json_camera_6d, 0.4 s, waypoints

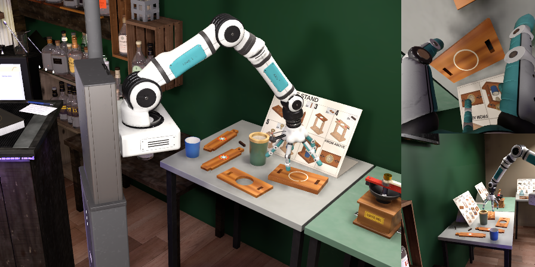R 385 95 2114, 15 87 48, 51 -48 71, 145, tips 0 -81 146, 110 -36 132, 47 65 147, -47 65 147, -113 -37 129. Base. Camera 1110, 1 -90 -43
{"arm": {"position": [0.385, 0.095, 2.114], "rotation": [-0.845, -0.138, 0.517, 0.514, -0.480, 0.711], "gripper": 0.145, "thumb": [0.000, -0.081, 0.146], "index": [0.110, -0.036, 0.132], "middle": [0.047, 0.065, 0.147], "ring": [-0.047, 0.065, 0.147], "little": [-0.113, -0.037, 0.129]}, "base": [0.000, 0.000, 0.000]}

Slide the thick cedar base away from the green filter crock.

{"arm": {"position": [0.386, 0.101, 2.116], "rotation": [-0.842, -0.136, 0.522, 0.516, -0.484, 0.707], "gripper": 0.146, "thumb": [0.000, -0.081, 0.146], "index": [0.114, -0.037, 0.128], "middle": [0.048, 0.065, 0.146], "ring": [-0.048, 0.065, 0.146], "little": [-0.114, -0.037, 0.128]}, "base": [0.000, 0.000, 0.000]}
